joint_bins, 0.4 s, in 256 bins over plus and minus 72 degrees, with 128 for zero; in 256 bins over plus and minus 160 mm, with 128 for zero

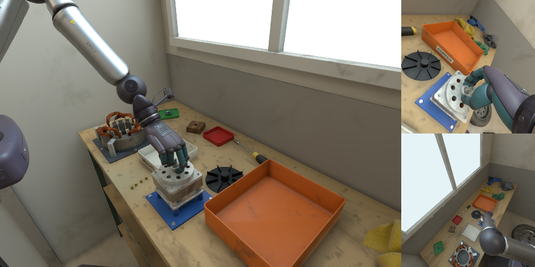R joints -25 54 -49 115 10 12 65, 462 -202 958, 0 -1 -100, 20 -98 0, 21, tips 15 28 124, 24 64 125, 5 63 125, -9 41 57, -21 40 52. Torso joints 798. Base. Camera 221 -652 1360, 51 69 -51, 78 -62 -5

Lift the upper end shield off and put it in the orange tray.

127 126 126 128 127 130 127 15 128 128 128 128 128 128 128 128 128 127 129 128 128 129 127 128 128 128 128
